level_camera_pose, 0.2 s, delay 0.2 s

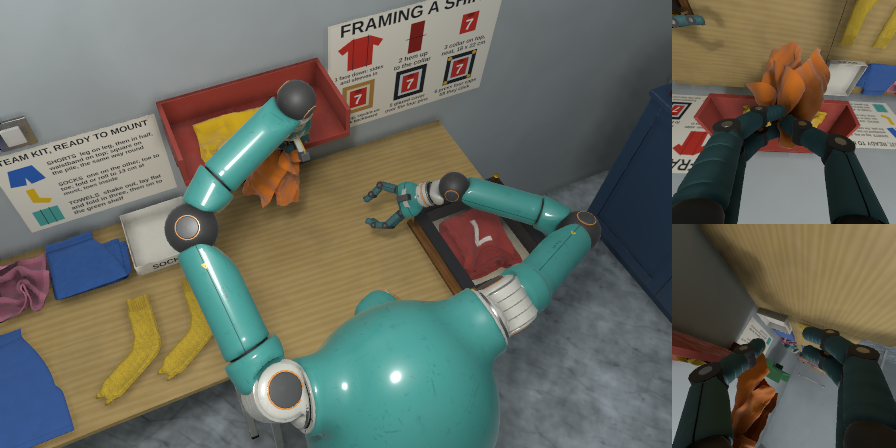R 104 1250 956, -80 58 15, 18 47 -86, 41, tips 0 -30 146, 12 28 146, -12 28 147. L -104 975 922, -17 91 38, -91 0 -41, 0, tips 0 4 142, 12 -6 144, -12 -6 144. Base. Camera 1491, 1 81 59, 100 -1 0
R526812489420558515518547414041t500500500i500500500m500500500 L474744481483591538409500459000t500500500i500500500m500500500 B500500500

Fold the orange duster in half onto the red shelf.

R520809489412537530498562421043 L474737481483591538409500459000t500483490i500514493m500514493
